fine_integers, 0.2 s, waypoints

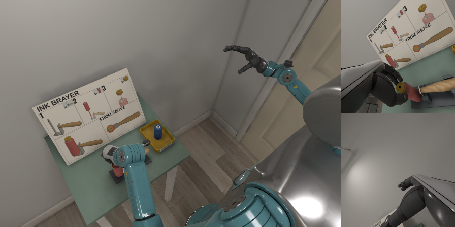R 466 -191 419, 30 95 4, 93 -30 19, 96, tips 15 -12 123, 21 106 124, 4 106 125. L 491 353 124, 0 0 -100, -91 -42 0, 32, tips 16 -23 124, 24 -70 125, 6 -70 125. Base. Camera 77 450 976, 45 -40 -80, -60 -80 6
46565,-19057,41892,-13242,-11889,-15898,9600,1502,-1200,12308,2122,10562,12426,404,10632,12533,49103,35282,12407,26424,-16945,10,3175,1552,-2334,12391,2389,-6981,12516,618,-7037,12516,0,0,0

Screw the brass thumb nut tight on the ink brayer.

46579,-19061,41874,-13240,-11886,-15894,9600,1500,-1198,12308,2123,10560,12426,403,10630,12534,49183,35235,12339,29773,-9982,-35,2533,1550,-2674,12390,2389,-6587,12514,618,-6572,12516,-1,-4,-1
